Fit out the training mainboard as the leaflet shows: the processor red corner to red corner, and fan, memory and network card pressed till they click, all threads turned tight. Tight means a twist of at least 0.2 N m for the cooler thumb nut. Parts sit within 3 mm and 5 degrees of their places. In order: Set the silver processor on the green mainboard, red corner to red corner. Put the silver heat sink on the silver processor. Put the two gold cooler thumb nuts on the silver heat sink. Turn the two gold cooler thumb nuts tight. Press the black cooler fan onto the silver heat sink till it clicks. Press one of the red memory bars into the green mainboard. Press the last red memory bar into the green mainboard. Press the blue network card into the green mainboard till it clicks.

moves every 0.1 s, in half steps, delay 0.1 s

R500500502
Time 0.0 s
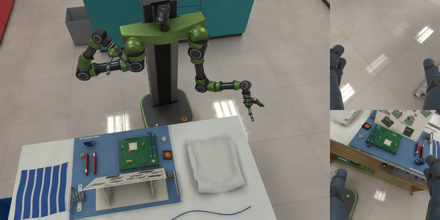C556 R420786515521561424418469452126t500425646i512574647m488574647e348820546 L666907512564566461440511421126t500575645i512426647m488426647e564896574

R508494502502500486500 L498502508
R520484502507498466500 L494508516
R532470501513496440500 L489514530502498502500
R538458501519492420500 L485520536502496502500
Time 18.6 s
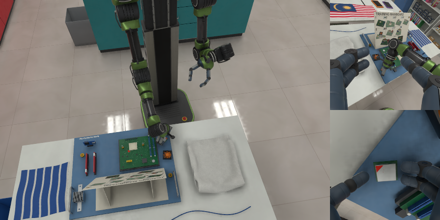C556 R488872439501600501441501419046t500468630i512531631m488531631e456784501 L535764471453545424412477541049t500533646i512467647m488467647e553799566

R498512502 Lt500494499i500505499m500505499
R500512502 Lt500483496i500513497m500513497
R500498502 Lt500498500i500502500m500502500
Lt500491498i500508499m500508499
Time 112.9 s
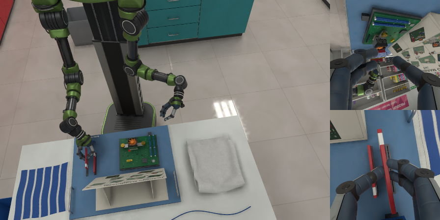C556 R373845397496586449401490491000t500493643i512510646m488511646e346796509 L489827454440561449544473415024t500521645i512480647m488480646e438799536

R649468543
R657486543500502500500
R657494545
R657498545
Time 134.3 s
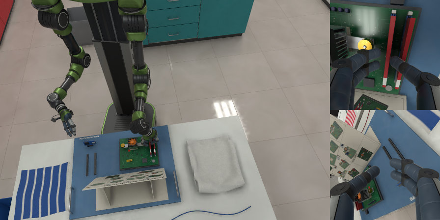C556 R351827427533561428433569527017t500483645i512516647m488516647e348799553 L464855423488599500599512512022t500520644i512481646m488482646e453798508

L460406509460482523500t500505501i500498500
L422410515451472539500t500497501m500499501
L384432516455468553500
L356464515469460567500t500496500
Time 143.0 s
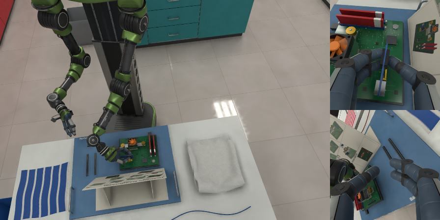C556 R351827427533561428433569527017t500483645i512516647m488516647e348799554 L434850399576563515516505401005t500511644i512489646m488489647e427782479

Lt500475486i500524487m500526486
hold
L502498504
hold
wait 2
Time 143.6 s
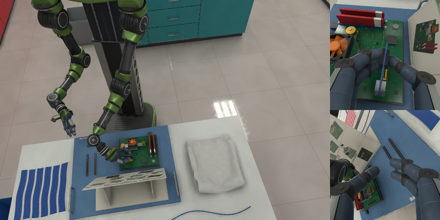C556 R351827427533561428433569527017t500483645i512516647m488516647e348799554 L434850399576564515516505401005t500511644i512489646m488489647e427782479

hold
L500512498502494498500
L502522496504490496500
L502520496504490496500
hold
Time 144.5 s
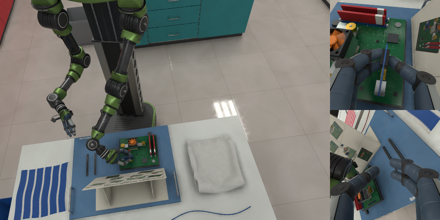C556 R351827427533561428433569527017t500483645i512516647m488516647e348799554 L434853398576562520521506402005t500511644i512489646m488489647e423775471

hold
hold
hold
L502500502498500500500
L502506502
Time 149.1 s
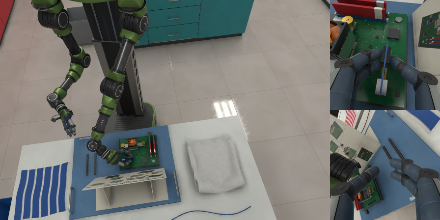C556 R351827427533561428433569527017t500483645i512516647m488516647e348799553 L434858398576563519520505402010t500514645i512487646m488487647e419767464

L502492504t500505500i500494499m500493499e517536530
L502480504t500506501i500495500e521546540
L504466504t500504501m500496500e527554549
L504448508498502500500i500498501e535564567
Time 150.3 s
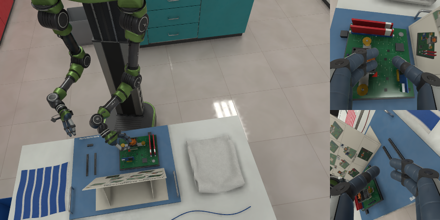C556 R351827427533561428433569527017t500483645i512516647m488516647e348799554 L434838420572568489499485401023t500521646i512481647m488480647e443799515

L526466626454548513500
L543462551456548513500
L555460473460544513500
L553466421468534509500
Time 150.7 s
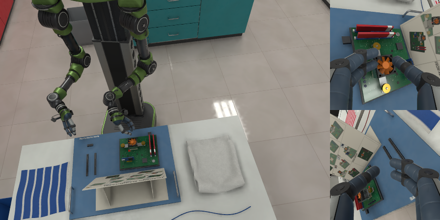C556 R351827427533561428433569527017t500483645i512516647m488516647e348799553 L439833433560567456477462410023t500521646i512481647m488480647e461800538

L542476417476526508500
L523486442
L511494472492508502500
hold
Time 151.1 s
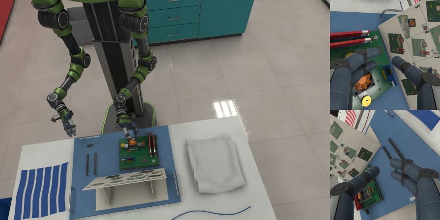C556 R351827427533561428433569527017t500483645i512516647m488516647e348799553 L445829420550562440467450420023t500521646i512481647m488480647e461799545

hold
hold
hold
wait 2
L498500500
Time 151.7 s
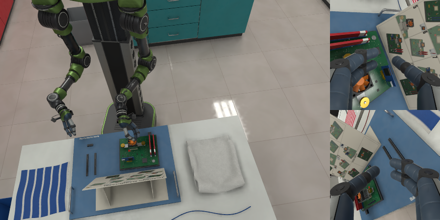C556 R351827427533561428433569527017t500483645i512516647m488516647e348799553 L445829419550562439467449421023t500521646i512481647m488480647e461799545

hold
hold
hold
L500498502
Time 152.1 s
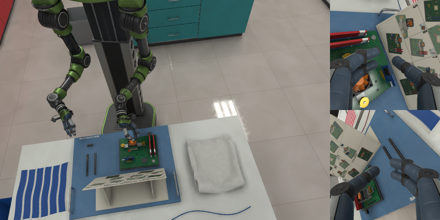C556 R351827427533561428433569527017t500483645i512516647m488516647e348799553 L445829419550562439467449421023t500521646i512481647m488480647e461799545

hold
hold
hold
hold
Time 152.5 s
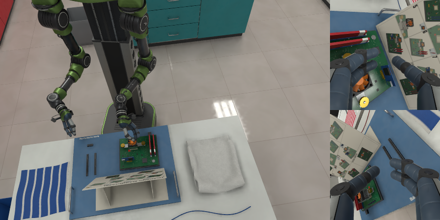C556 R351827427533561428433569527017t500483645i512516647m488516647e348799553 L445829419550562439467449421023t500521646i512481647m488480647e461799545

hold
hold
hold
hold
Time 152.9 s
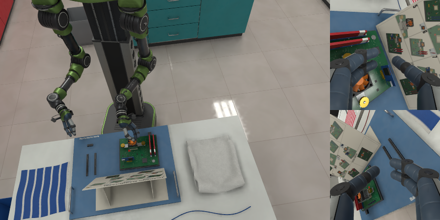C556 R351827427533561428433569527017t500483645i512516647m488516647e348799553 L445829419550562439467449421023t500521646i512481647m488480647e461799545

done
